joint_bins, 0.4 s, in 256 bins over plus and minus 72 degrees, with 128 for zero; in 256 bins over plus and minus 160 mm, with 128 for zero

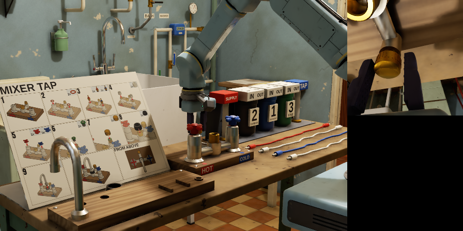R joints -1 45 1 94 -14 48 -5, 613 19 71, -1 0 -100, 9 100 0, 38. Torso joints 536. Base. Camera -324 1041 399, 69 -69 -20, -71 -71 0

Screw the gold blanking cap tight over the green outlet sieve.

144 127 150 134 104 126 58 133 128 128 128 128
